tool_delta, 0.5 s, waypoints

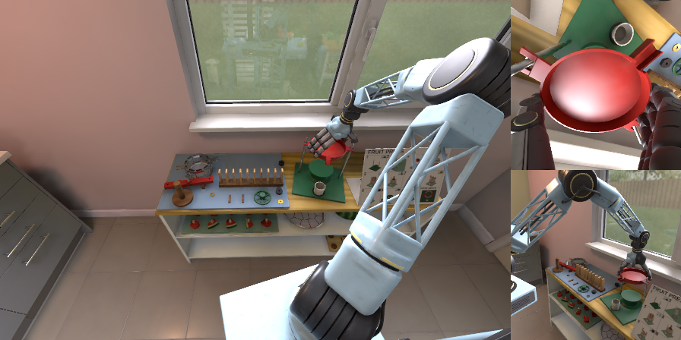R 371 678 816, -13 97 19, -90 -3 -43, 152, tips 0 -99 172, 30 94 176, 0 97 174, -30 92 177. Camera 919, 0 72 69, 100 0 0

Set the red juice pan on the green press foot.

R515498560500500501500t500529510i500486505m500476508r500486505
